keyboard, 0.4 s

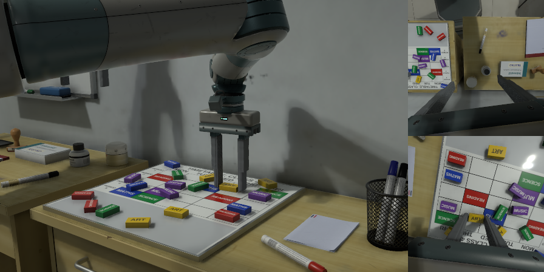R 51 330 993, 0 100 0, -86 0 51, 49. L -323 114 1227, 0 100 0, -88 0 48, 128. Base. Camera 1107, -1 22 98, 100 3 0

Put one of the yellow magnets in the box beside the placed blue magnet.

R> r10 x8
